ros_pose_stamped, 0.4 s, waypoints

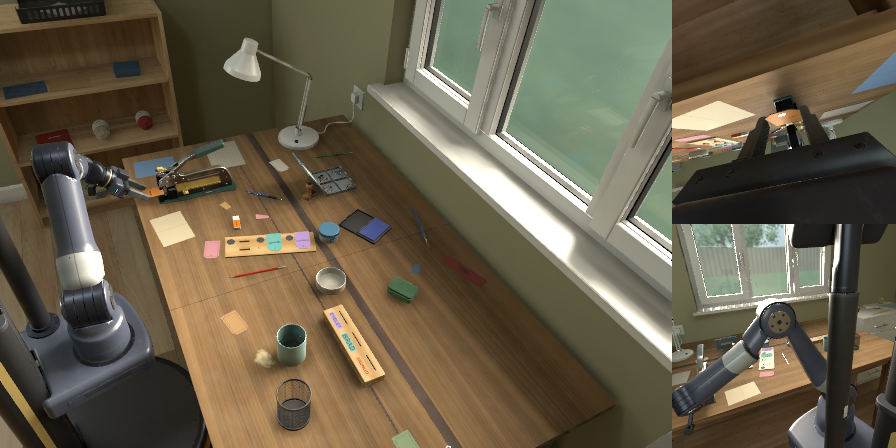R 372 422 805, 73 -15 -66, 21 98 0, 47. Base. Camera -12 -1048 1929, 49 57 -66, 79 -61 5
pose: {position: {x: 0.3720, y: 0.4222, z: 0.8052}, orientation: {x: 0.096, y: 0.907, z: -0.041, w: 0.407}}
gripper: {position: 0.0467}
base: {forward: 0.0000, left: 0.0000, turn_left: 0.000}

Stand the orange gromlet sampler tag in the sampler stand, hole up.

pose: {position: {x: 0.3818, y: 0.2963, z: 0.8175}, orientation: {x: 0.286, y: 0.867, z: 0.034, w: 0.406}}
gripper: {position: 0.0369}
